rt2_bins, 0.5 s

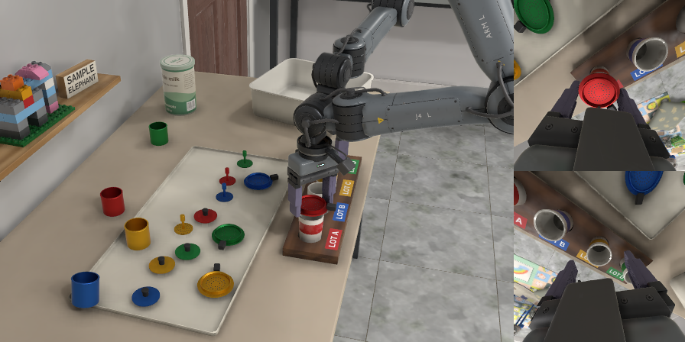R 155 -16 115, 0 0 -100, 56 -83 0, 89. L 193 189 105, 0 0 -100, -83 -56 0, 72. Base. Camera 222 1244 830, 7 -85 -52, -100 -8 -1

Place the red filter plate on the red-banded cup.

0 128 128 128 128 128 128 13 128 128 116 128 128 128 80 128 128 128
